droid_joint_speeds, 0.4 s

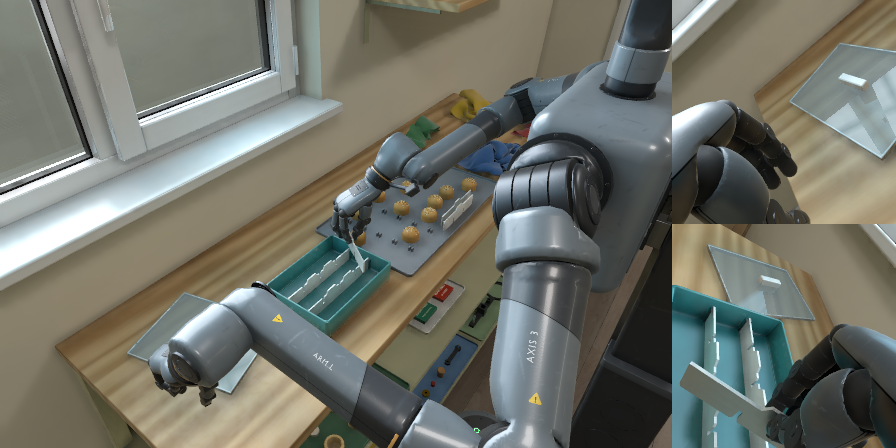R joints 51 46 -77 114 39 -43 30, 493 42 119, 4 4 -100, 52 85 6, 0, tips 16 40 123, 24 54 125, 6 54 124, -13 42 56. L joints -29 48 29 118 60 -64 -5, 400 540 168, 0 0 -100, -100 0 0, 29, tips 17 -24 123, 26 -70 125, 6 -70 124, -13 -40 67. Torso joints 714. Base. Camera -57 740 801, 52 -62 -59, -77 -64 -1

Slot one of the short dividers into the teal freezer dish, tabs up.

[0.60, -0.62, -0.24, -0.69, 1.28, 0.28, -1.34, 1.00, 0.000, 0.000, 0.000, 0.000, 0.000, 0.000, 0.000, 0.000, 0.000, 0.000, 0.000, 0.000, 0.00, 0.00, 0.00, 0.00, 0.00, 0.00, 0.00, 0.69, 0.000, 0.000, 0.000, 0.000, 0.000, 0.000, 0.000, 0.000, 0.000, 0.000, 0.000, 0.000, 0.000, 0.000, 0.000, 0.000]
